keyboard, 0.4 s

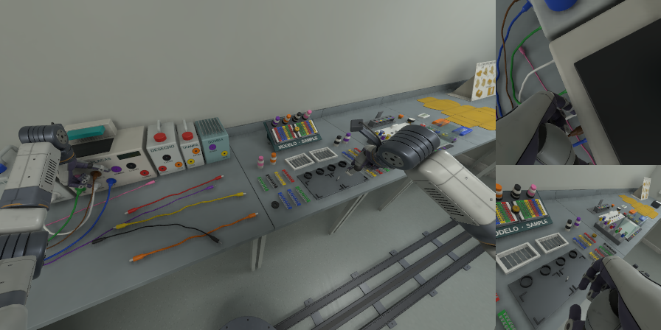R 342 387 397, -22 96 19, 67 0 74, 13, tips 17 27 107, 18 67 107, 6 43 74, -10 40 66, -21 39 59. L -597 482 443, 37 86 36, 77 -50 39, 58, tips 15 3 124, 15 -96 125, 7 -43 74, -10 -40 66, -22 -39 59. Base. Head 0 43. Camera 580, 0 68 73, 100 0 0

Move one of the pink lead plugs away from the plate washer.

L> d3 r28 s28 e8 j3 x1
